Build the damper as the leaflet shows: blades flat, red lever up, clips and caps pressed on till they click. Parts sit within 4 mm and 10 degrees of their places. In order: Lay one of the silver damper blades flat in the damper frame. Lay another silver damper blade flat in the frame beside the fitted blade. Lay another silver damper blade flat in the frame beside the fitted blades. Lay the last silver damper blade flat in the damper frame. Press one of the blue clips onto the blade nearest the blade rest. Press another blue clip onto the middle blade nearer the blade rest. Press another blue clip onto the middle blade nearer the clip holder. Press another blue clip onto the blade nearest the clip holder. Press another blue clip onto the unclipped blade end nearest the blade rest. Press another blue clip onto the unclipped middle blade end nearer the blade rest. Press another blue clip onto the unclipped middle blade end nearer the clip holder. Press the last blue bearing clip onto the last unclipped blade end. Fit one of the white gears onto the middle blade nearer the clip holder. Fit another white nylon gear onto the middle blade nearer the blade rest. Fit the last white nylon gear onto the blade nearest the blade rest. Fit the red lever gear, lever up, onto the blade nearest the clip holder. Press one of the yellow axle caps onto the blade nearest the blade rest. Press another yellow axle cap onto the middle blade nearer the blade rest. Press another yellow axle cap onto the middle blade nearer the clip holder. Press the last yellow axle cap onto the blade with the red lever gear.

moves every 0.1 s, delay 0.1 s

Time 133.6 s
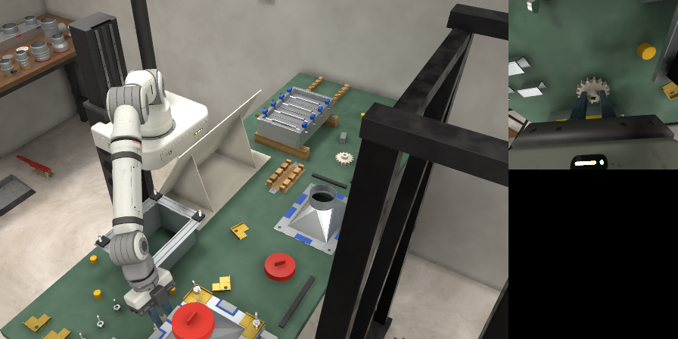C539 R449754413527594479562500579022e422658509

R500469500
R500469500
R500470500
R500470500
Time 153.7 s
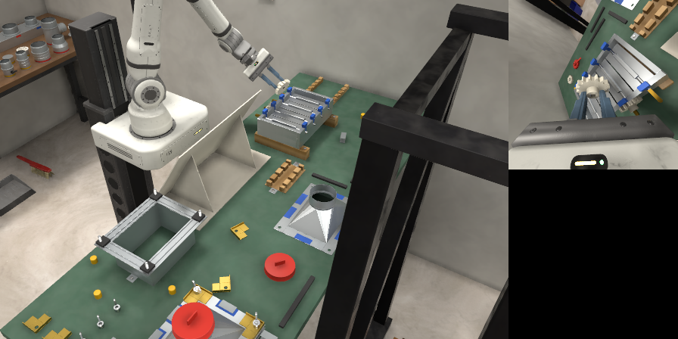C539 R522713626574565479433564462022e431601611

R476523529484491506500
R477524527484492506500
R478525525484492506500
R479525524483492506500
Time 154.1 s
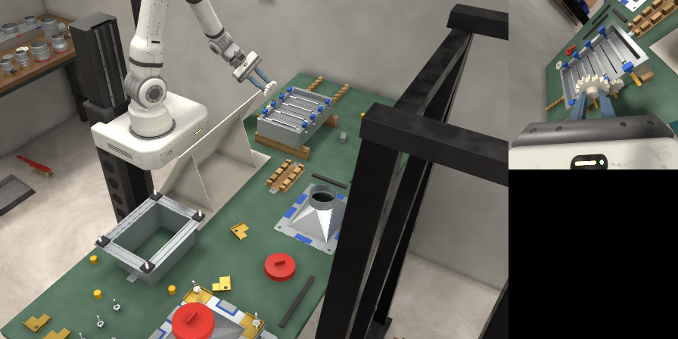C539 R513722636572564474435549442022e435603619

R482524523483493505500
R484522523483494504500
R487521521483494503500
R490519519482494503500
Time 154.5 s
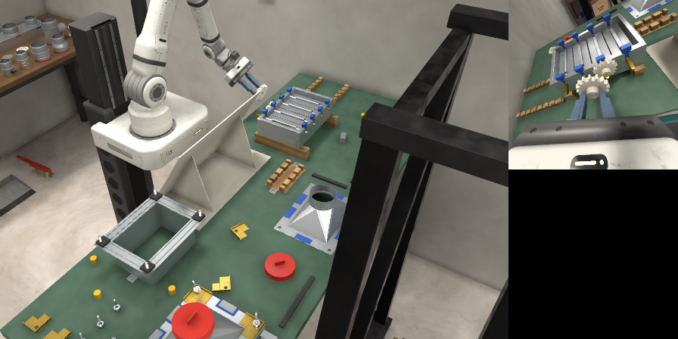C539 R505733647571560463440525424022e442612640

R495518516482495503500
R501516512484495502500
R511512504488496501500
R518508496491498501500
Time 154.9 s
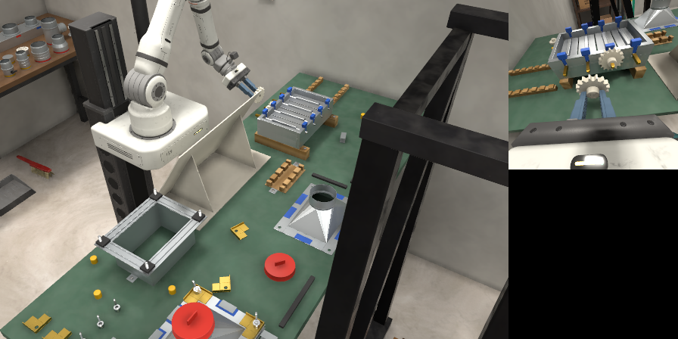C539 R505740652573552455445504416022e447621653

R520504490495499500500
R517502490498499500500
R512500492
R507500495
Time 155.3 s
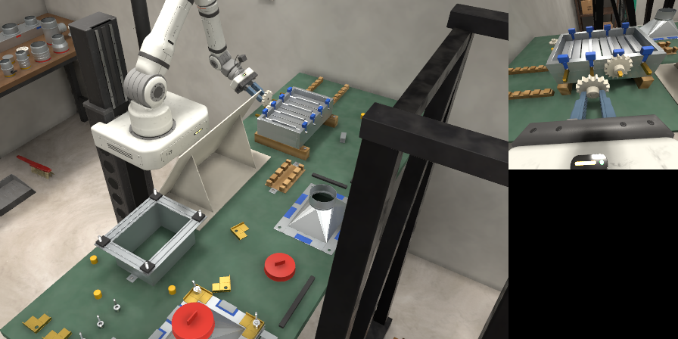C539 R513741648573550453446500416022e452624653

R503500498
hold
R500499500
hold
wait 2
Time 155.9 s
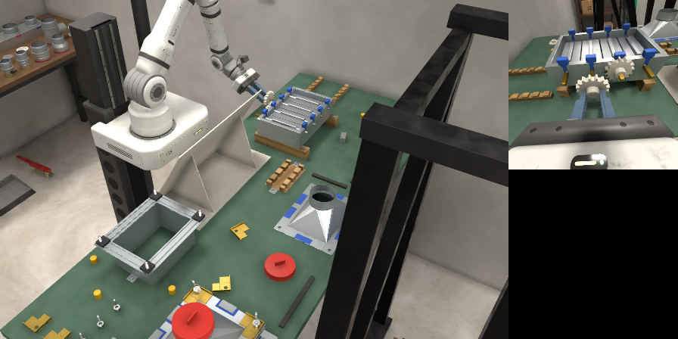C539 R513741648573550454446500416022e453624652

R503500498
R505499496
R506499495
R506500495
R508500495
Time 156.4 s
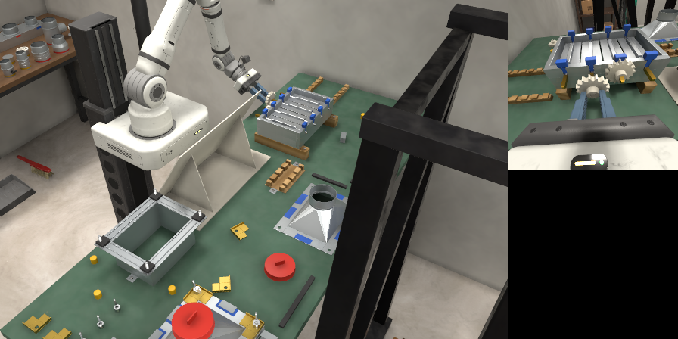C539 R515741646573550454446500416022e454623651

R510500494
R511499493
R512499492
R511499492
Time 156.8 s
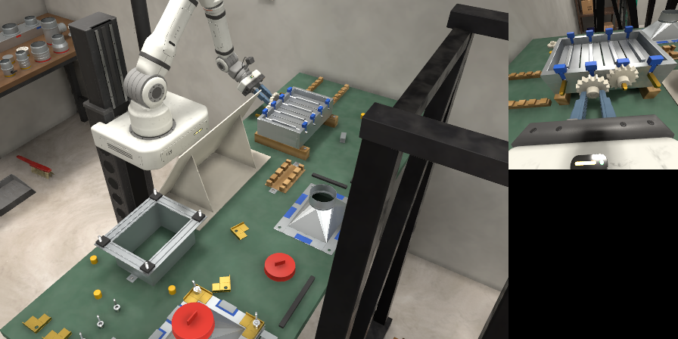C539 R519741644573550454446500416022e456624649

R510500493
hold
R502500499
hold
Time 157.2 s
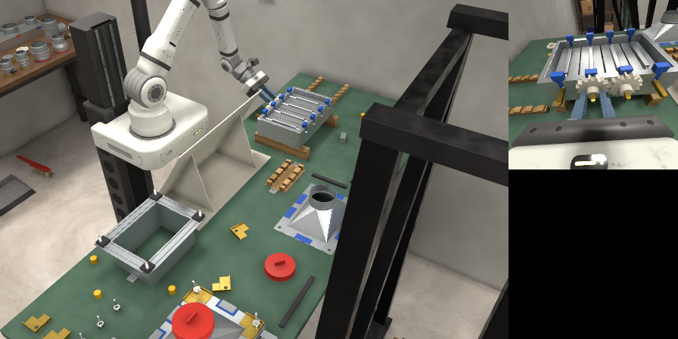C539 R523741642573550454446500416022e459624647

hold
R501500499500500500510
R501500499500500500508
hold
R501500499
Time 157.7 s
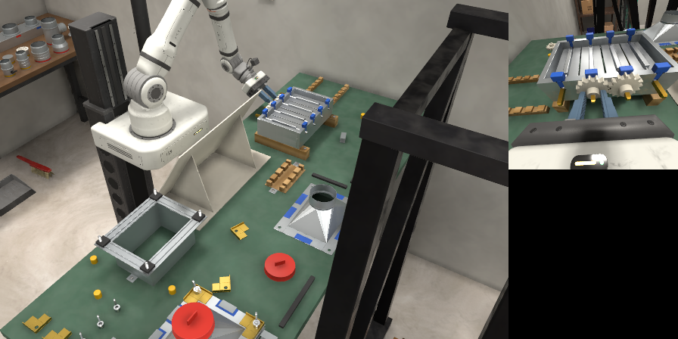C539 R523741641573550454446500416032e459624647

R497497502
R491493506
R486489509500499500500
R484485509501498501500
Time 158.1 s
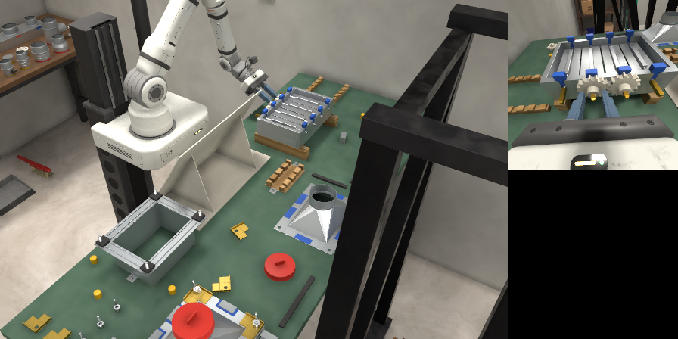C539 R521739643573550454447500415030e457623647

R489481503503494502500
R497477493505490504500
R507473483506487504500
R514469474507485504500
